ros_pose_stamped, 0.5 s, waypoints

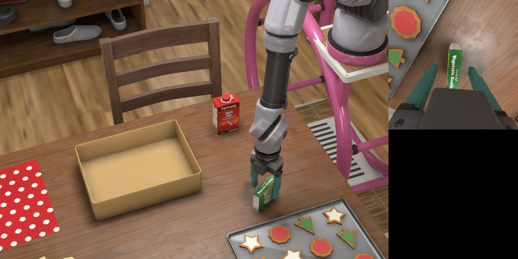R 493 -511 59, 0 1 -100, -86 -52 0, 60. Camera 1558 -1057 1454, -68 22 -70, 34 94 -3
pose: {position: {x: 0.4928, y: -0.5107, z: 0.0593}, orientation: {x: -0.871, y: 0.492, z: 0.002, w: 0.002}}
gripper: {position: 0.0600}

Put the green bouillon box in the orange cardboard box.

pose: {position: {x: 0.4931, y: -0.5108, z: 0.0331}, orientation: {x: -0.871, y: 0.491, z: 0.001, w: 0.001}}
